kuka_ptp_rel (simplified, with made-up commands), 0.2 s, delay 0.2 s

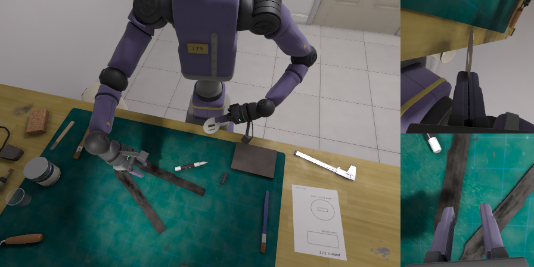R joints 49 33 -34 64 -108 88 -79, 427 -178 92, 1 45 -89, 100 -1 1, 28. L joints -13 47 -28 115 96 -46 14, 191 55 55, 5 -88 -47, 20 -45 87, 0. Torso joints 369. Camera 687 71 788, -51 -9 -86, -12 99 -4

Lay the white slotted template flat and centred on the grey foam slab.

R: PTP_REL {A1 -0.05, A2 0.05, A3 0.02, A4 0.12, A5 0.01, A6 0.01, A7 0.05}
L: PTP_REL {A1 1.77, A2 2.82, A3 4.24, A4 -4.26, A5 5.41, A6 -3.37, A7 -2.58}
